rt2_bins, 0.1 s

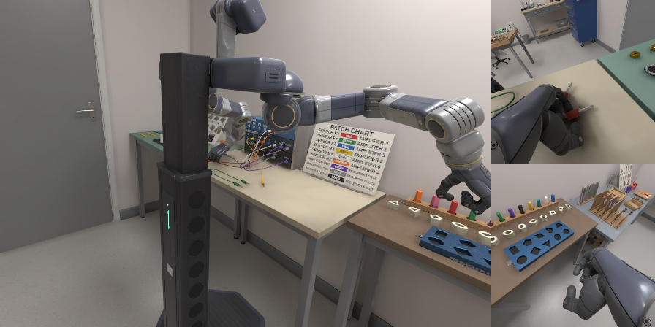R 243 -638 248, 30 32 -90, 42 -89 -18, 10, tips 17 29 106, 18 65 108, 6 43 74, -10 40 66, -21 39 59. L 405 587 -3, -2 41 -91, 100 3 -1, 11, tips 17 -28 106, 18 -66 108, 7 -44 74, -10 -40 66, -22 -39 59. Base. Camera -504 -718 496, 64 70 -30, 75 -66 6

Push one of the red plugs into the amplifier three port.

0 128 128 128 128 128 128 227 128 128 128 128 128 128 128 128 128 128 128 128 128 128 128 128 128 128 128 128 128 224 128 128 128 128 128 128 128 128 128 128 128 128 128 128 128 128 128 128
